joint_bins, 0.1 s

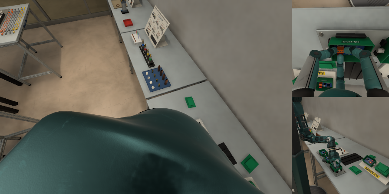R joints 100 5 92 -30 -72 -106, -16 -392 51, 12 -21 -97, 97 25 6, 15, tips 0 -18 153, 17 10 152, -8 5 149. Torso joints 836. Base. Camera 86 26 859, 39 19 -90, 43 -90 0

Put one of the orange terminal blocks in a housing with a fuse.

128 128 128 128 128 128 1 128 127 128 129 129 129 128 128 128 128 128 128 128
